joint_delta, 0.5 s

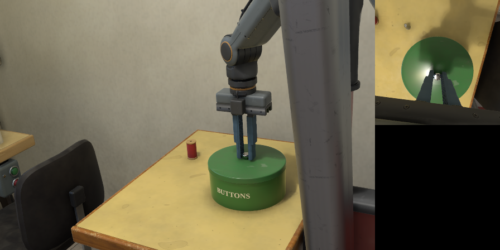R joints -59 32 100 0 48 59, 388 510 111, 0 0 -100, 0 -100 0, 20. Torso joints 493. Camera -600 71 629, 79 49 -37, 49 -87 -9

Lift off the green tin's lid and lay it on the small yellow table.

R500474488500538500480
